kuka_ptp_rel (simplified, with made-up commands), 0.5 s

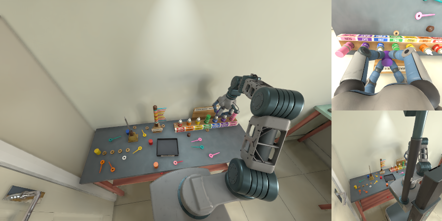R joints 93 -65 31 87 -10 57 -62, 466 -350 173, 11 4 -99, 74 67 11, 21, tips 0 -20 156, 20 0 157, 0 20 157, -20 0 157. Torso joints 576. Base. Camera 17 145 788, 66 -16 -73, -23 -97 0

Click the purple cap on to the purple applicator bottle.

PTP_REL {A1 -4.82, A2 13.63, A3 10.97, A4 -16.05, A5 -2.57, A6 5.63, A7 -4.35}
GRIP(6.0)
